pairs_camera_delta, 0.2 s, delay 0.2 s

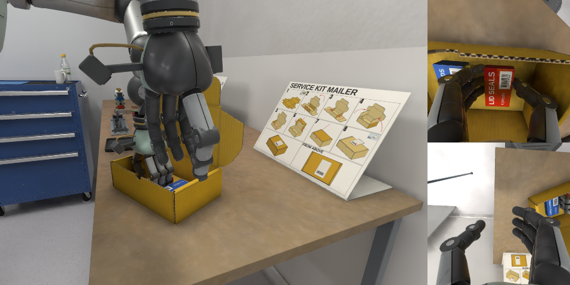R -34 19 302, 7 93 36, -52 -28 81, 49, tips 0 -34 145, 23 32 146, 0 33 147, -23 33 147. L -168 102 609, -3 95 30, -78 -21 59, 45, tips 0 32 144, 23 -32 146, 0 -31 146, -23 -30 146. Base. Camera 310, 3 -95 -31

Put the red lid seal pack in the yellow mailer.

R: position x=+0 y=+0 z=+0 rotation rx=-0.1 ry=+0.0 rz=-0.1 grip=-1 thumb thumb_x=+0 thumb_y=+0 thumb_z=+0 index index_x=+0 index_y=-1 index_z=+0 middle middle_x=+0 middle_y=+0 middle_z=+0 ring ring_x=+0 ring_y=+0 ring_z=+0 | L: position x=+0 y=+0 z=+0 grip=+3 thumb thumb_x=+0 thumb_y=+2 thumb_z=+0 index index_x=+0 index_y=-1 index_z=+0 middle middle_x=+0 middle_y=-1 middle_z=+0 ring ring_x=+0 ring_y=-1 ring_z=+0 | base forward=+0 left=+0 turn_left=+0.0
